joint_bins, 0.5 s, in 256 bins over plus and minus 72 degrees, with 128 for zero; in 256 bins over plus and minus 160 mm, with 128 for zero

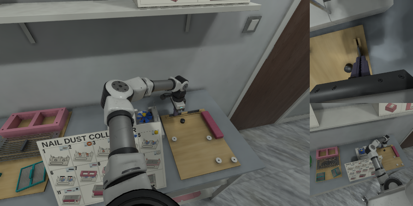R joints -10 96 112 78 79 70 25, 777 -262 38, 0 0 -100, 100 1 0, 3. Torso joints 678. Base. Camera 250 -17 673, 70 -15 -70, -21 -98 0

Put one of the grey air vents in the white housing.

126 132 125 130 125 131 128 0 128 128 128 128
